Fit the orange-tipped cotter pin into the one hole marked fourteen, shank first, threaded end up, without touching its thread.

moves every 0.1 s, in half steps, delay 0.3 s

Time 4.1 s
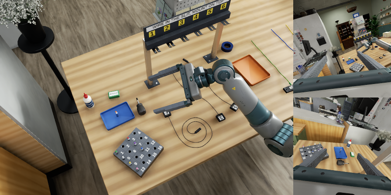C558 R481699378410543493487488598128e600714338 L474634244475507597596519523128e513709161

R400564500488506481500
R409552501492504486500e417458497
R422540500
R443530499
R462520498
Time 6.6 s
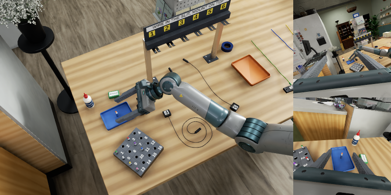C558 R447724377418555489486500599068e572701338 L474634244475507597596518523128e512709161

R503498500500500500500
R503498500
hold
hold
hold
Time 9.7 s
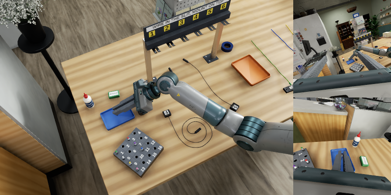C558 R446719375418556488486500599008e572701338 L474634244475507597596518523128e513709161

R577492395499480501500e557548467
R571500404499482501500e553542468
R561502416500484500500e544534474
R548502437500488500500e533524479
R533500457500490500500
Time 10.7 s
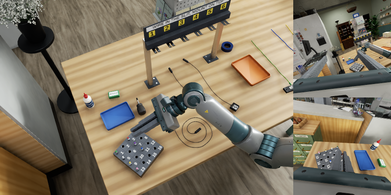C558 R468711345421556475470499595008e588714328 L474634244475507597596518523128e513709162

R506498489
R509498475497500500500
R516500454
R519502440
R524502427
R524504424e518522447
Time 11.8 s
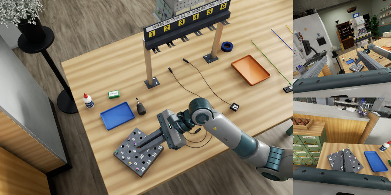C558 R473712327421555474469501595008e593720316 L474634244475507597596518523128e513709161

R504522496
R503514500 L503498500
hold
R501502501
hold
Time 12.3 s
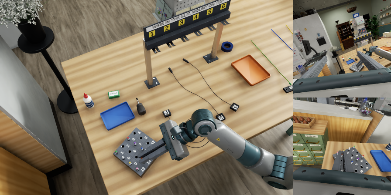C558 R474718323421555474469501595008e596722312 L474634244475507597596518523128e513709162

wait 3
R504498501
R504500501
R506502503
R504504501
R504504501
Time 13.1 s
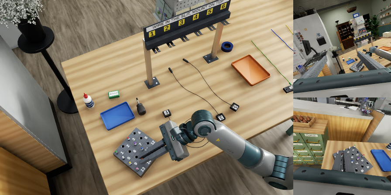C558 R474719323421555474469501595008e597722312 L474634244475507597596518523128e513709161

R503504500
R503508500
R501508499
R503510500
R503510500
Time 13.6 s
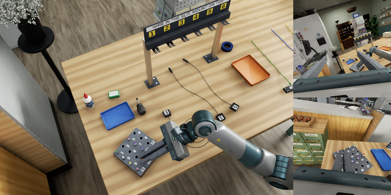C558 R475720323421555474469501595008e598722312 L474634244475507597596518523128e513709161

R501510501
R501510501
R503510500
R503512500
R503510500
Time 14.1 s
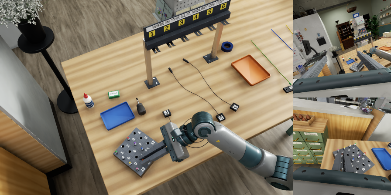C558 R475722323421555474469501595008e599723312 L474634244475507597596518523128e513709161

R503506500
hold
hold
R501500501500500500510
hold
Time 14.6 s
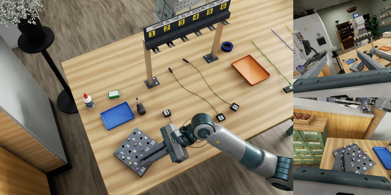C558 R475725323421555474469501595009e600723311 L474634244475507597596518523128e513709161

hold
hold
R506492500
R511486503
R523472506e501500504
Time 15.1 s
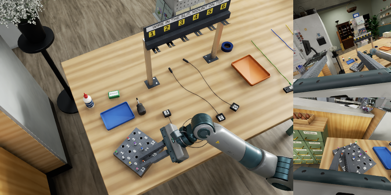C558 R475725323421555474469501595019e599723312 L474634244475507597596518523128e513709161

R532458510e504500510
R544440513500500500509e505498517
R553426518e507496527
R556422518500500500535
R553428518
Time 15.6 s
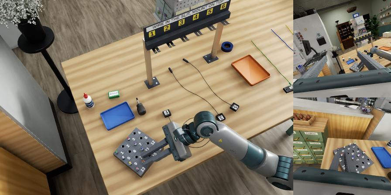C558 R478720324421555474469501595020e601723313 L474634244475507597596518523128e513709161

R544442513500498500520
R532458510
R521474507
hold
R504494501
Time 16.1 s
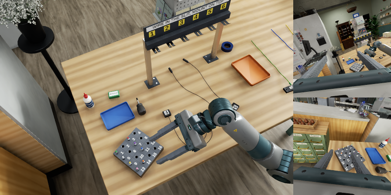C558 R489705328421555474469500595076e602722319 L474634244475507597596518523128e513709161

hold
hold
hold
hold
hold
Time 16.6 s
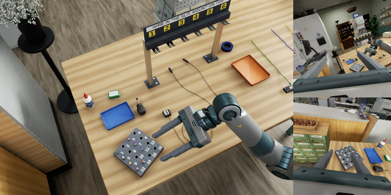C558 R491703328421555474469501595076e602722320 L474634244475507597596518523128e513709161

hold
hold
hold
hold
hold
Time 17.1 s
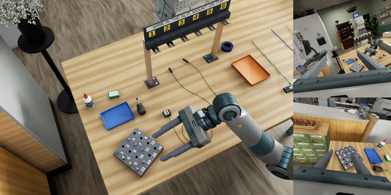C558 R490703328421555474469501595076e602722320 L474634244475507597596518523128e513709161

done
